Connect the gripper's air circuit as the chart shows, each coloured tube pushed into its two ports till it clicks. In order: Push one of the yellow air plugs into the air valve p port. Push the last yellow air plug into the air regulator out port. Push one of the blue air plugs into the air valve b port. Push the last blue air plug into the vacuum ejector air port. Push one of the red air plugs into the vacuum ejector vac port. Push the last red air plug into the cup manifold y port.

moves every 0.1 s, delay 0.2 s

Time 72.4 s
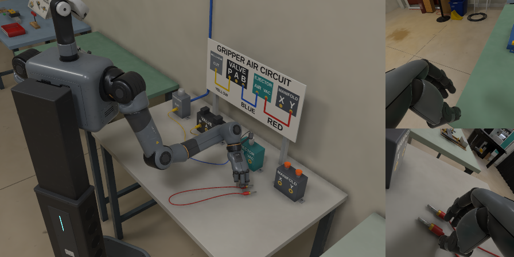C536 R557795563503600500521500402027t517525623i525569624m506568624r487540567e471742542 L356756706514591539599487495026t517474623i525432625m506431624r487460567e326743618

R501513499
R500508500
R500504500
R500503500501500501500
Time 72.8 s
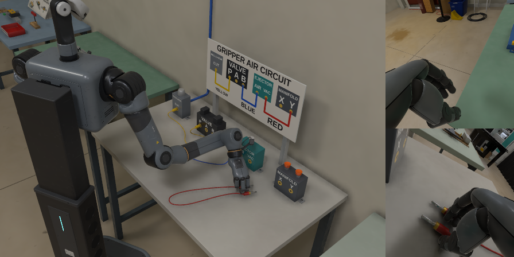C536 R557800562503600500521500402026t517525623i525568624m506568624r487540567e471743543 L356756706514591539599487495026t517474623i525432625m506431624r487460567e326743618

hold
Rt500504500i500499500m500498500r500500499
Rt501510498i500496499m500496499r500500497
Rt501517496i499492499m500493498
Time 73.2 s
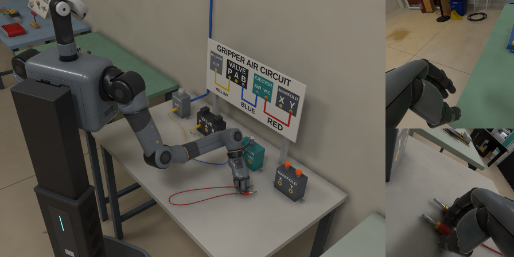C536 R557800562503600501521500402026t517526623i525568624m506568624r487540567e472742543 L356756706514591539599487495026t517474623i525432625m506431624r487460567e326743618

Rt501515496i499492499m500493498r500500497
Rt501510497i500494499m500495499r500500497
Rt501509497i499493498m500495499r500500497
Ri499492498r500500497
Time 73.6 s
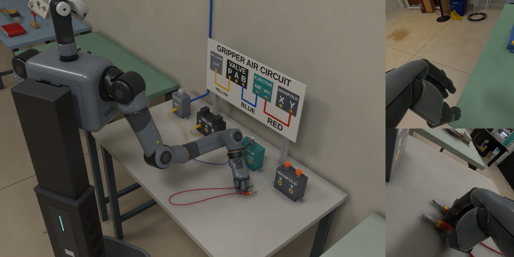C536 R557800562503600501521500402009t517537621i525563624m506561622r487540563e472743543 L356756706514591539599487495026t517474623i525432625m506431624r487460567e326743618

Rt501510497m500495499r500500497
hold
Rt502511497m500495499r500501498
Rt502512496i499492498m500495498
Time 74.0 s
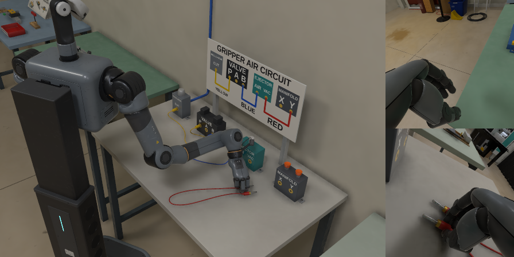C536 R557800562503600501521500402008t517537621i525562624m506560623r487540559e472743543 L356756706514591539599487495026t517474623i525432625m506431624r487460567e326743618

Rm500494498r500501499
R499498500
R498493501501499500500i499491498r500501499
R495484504502495498500
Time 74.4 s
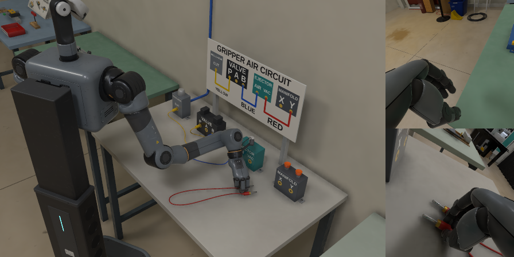C536 R557800562503600501521500402007t517537622i525562624m506559623r487541558e471743543 L356756706514591539599487495026t517474623i525432625m506431624r487460567e326743618

R490477509505490496500
R485478515508484497500t502514496i499491497m500494498r500501499e481500477
R481483519510479501500e482499476 L500500500
R483491521509478507500e490498484
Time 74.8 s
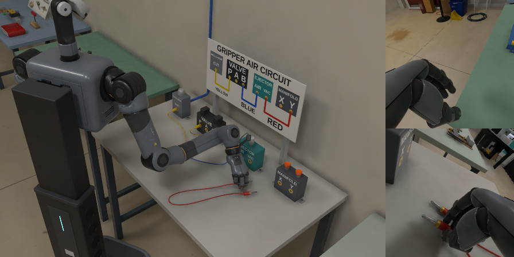C536 R553792566506599509535506407007t517537622i525562625m506559623r486542557e465743537 L356756706514591539599487495026t517474623i525432625m506431624r487460567e326743618

R488499521507480511500i499490497m500493497 L501500500
R494503517504486511500
R498504511502491508500
R499502506502496505500t502515495m500493497
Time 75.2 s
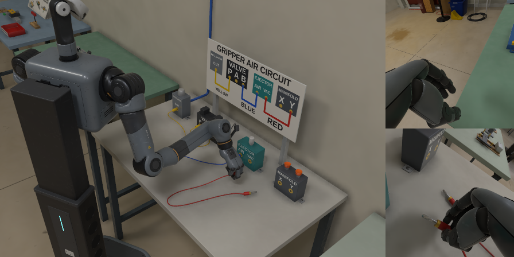C536 R547791575489598519558522421007t517537623i525561625m506559624r486543556e464742533 L357756706514591539599487495026t517474623i525432625m506431624r487460567e326743618

R499500502501499502500
hold
R500500500 L499500500
hold
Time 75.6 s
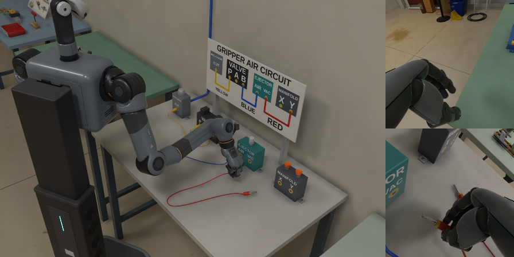C536 R547791577484597520560525424007t517537623i525562625m506559624r486543556e465742534 L356756706514591539599487495026t517474623i525432625m506431624r487460567e326743618

hold
hold
R500501499
hold
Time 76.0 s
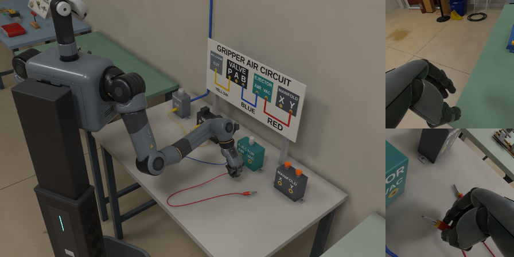C536 R547791577485597520560525424007t517537623i525562625m506559624r486543556e465742534 L356756706514591539599487495026t517474623i525432625m506431624r487460567e326743618

hold
hold
R503499503500501500500
R507499507500502499500
R513499513501504499500
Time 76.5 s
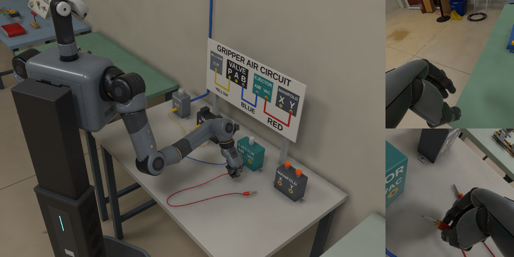C536 R547792577485597520559525424007t517537623i525562625m506559624r486543556e465742534 L356756706514591539599487495026t517474623i525432625m506431624r487460567e326743618

R518499517501506499500 L500500500
R519498517501506499500
R517498515501504499500
R513499512
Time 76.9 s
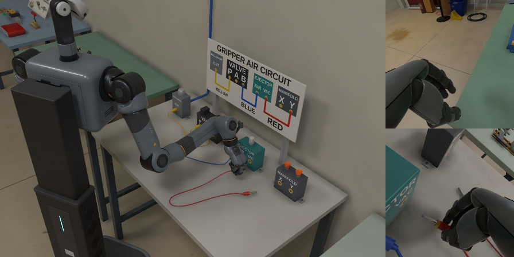C536 R553791583487597522554525420007t517537623i525562625m506559624r486543556e471742542 L356756706514591539599487495026t517474623i525432625m506431624r487460567e326743618

R511499509
R510499507
R509500507
R509500507
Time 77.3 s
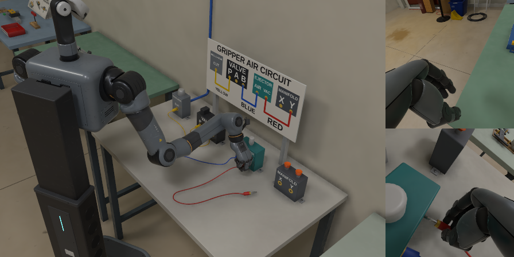C536 R559791587488597523553526419007t517537623i525562625m506559624r486543556e476741547 L356756706514591539599487495026t517474623i525432625m506431624r487460567e326743618

R509499508500500499500
R510498509
R509500509
R510500510t503516494i499489496m500492497
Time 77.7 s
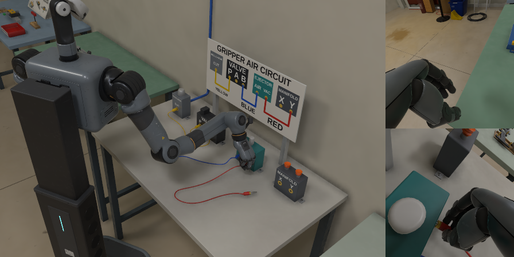C536 R562791590488597522552525419006t516537623i525561625m506558624r486543556e479740550 L356756706514591539599487495026t517474623i525432625m506431624r487460567e326743618

R510500511
R511500511
R511501511 L503501502
L502501502
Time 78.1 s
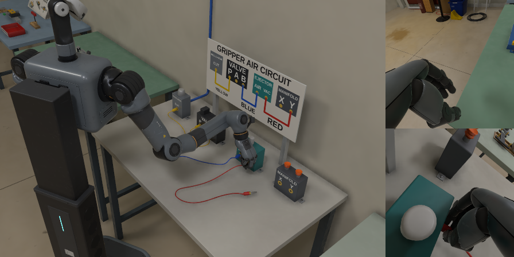C536 R564790591488597522552525418006t514537623i525560625m506558624r486543556e481739552 L356756705514591539599487495026t517474623i525432625m506431624r487460567e326743618

R505500507
hold
hold
R503500505500500500500i499490497m500493497
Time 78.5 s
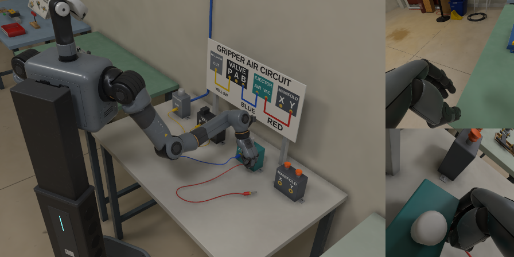C536 R565791592488597522552525418006t514537623i525560625m506558624r486543556e482739553 L356756705514591539599487495026t517474623i525432625m506431624r487460567e326743618

R502500504t504509497i500494498m500497498r500499502
R501500502t503498500i500502499m500504500r500497506e501500495
R499499500t503490501i501507500m500509501r500499507 L502500501
R497498497t502488501i501507500m500510501r500499508 L502500501
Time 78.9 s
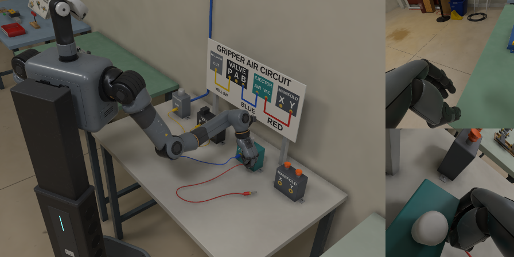C536 R565790592488597521552525418008t515536623i525562625m506559623r487541559e482739552 L356756706514591539599487495026t517474623i525432625m506431624r487460567e326743618

R494496493m500508501
R487489486500501499500t500496500m500503500
R481482477499502497500
R482480465499505493500m500499500 L500499499
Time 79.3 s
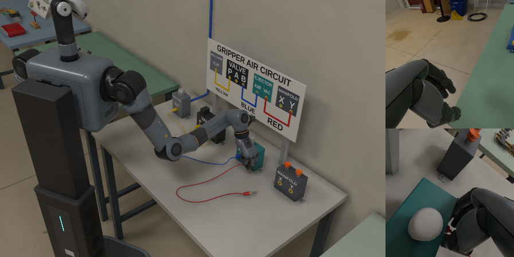C536 R563789590488597522552525418027t517525623i525568625m506569625r487540566e479740548 L356756706514591539599487495026t517474623i525432625m506431624r487460567e326743618

R487484456497509489500
R493494452494514489500 L500500500
R499506452491517491500e487499482
R503518457489517498500
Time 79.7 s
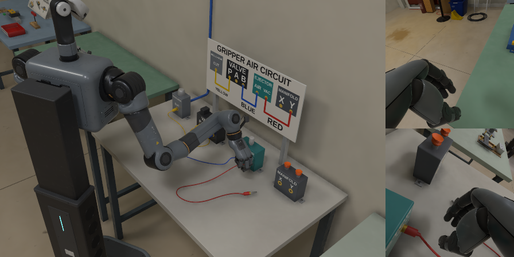C536 R557782574503598519546515412027t517525623i525569625m506568625r487540567e468742537 L356756706514591539599487495026t517474623i525432625m506431624r487460567e326743618

R505525463490516504500
R504523475493512506500 L500500500
R502518487495506505500
R501509495
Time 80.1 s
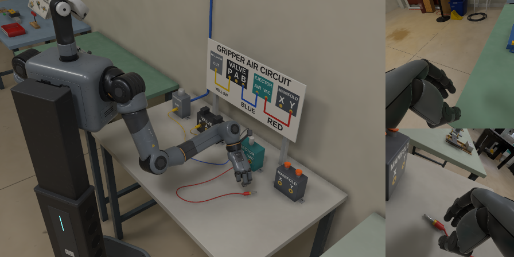C536 R558790556506600503523502403027t517525623i525569625m506568625r487540567e470742536 L357756706514591539599487495026t517474623i525432625m506431624r487460567e326743618

R500502499499501501500
hold
R500500500500500500500
R500501499 L500500500
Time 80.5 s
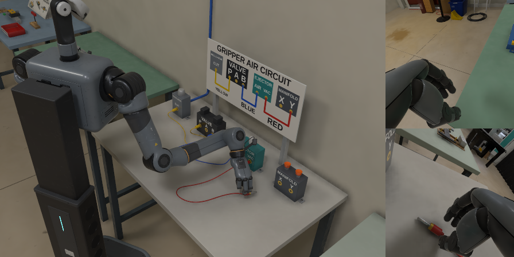C536 R558793554503600500519500402027t517525623i525569625m506568625r487540567e471742538 L356756706514591539599487495026t517474623i525432625m506431624r487460567e326743618

R501505498
R502510497
R503515497
R502517497501501500500
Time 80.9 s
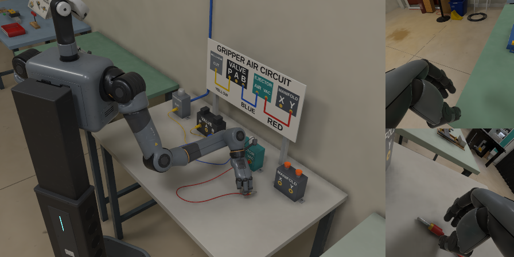C536 R559794553503600500520500402027t517525623i525569625m506568625r487540567e471742538 L356756706514591539599487495026t517474623i525432625m506431624r487460567e326743618

R501513498
R501508500
R500504500
hold
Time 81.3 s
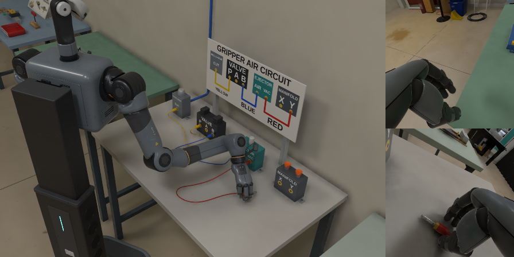C536 R559800552503600501519500402027t517525623i525569625m506568624r487540567e472742539 L356756706514591539599487495026t517474623i525432625m506431624r487460567e326743618

R500503501500500500500
Rt500502500i500498500m500498500
Rt500504500i500495500m500496500
hold
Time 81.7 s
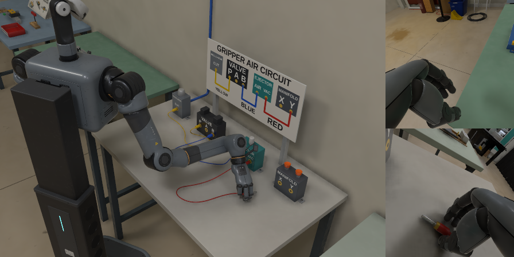C536 R560800552503600501519500402026t517525623i525568625m506568624r487540567e472742539 L356756706514591539599487495026t517474623i525432625m506431624r487460567e326743618

Rt500504500i500495500m500496500
Rt500504500i500495500m500496501
Rt500504500i500495500m500496501
R499503498t501505500i500495500m500496500
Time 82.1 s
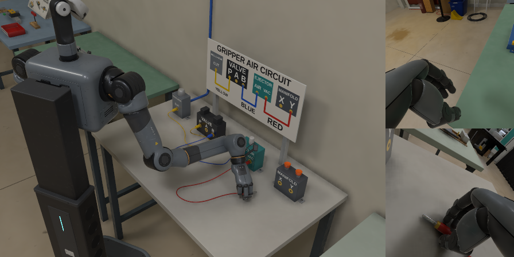C536 R560800552503600501519500402018t516528624i525562625m506562624r487540567e472742539 L356756706514591539599487495026t517474623i525432625m506431624r487460567e326743618

Rt501505500i500495500m500495500
Rt500501500i500498500m500495500
Ri500500499m500495500 L501500500
Rm500495500
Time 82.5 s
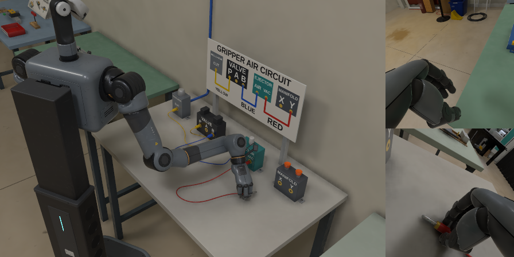C536 R560800552504600501519500402011t517530624i525558625m506556624r487540567e471742539 L356756706514591539599487495026t517474623i525432625m506431624r487460567e326743618

Rt501506499i500496499m500500499
Rt501514496i499492498m500498498r500500498
Rt502521494i499489497m500495497r500500497
R500503500t502521494m500493497r500500497
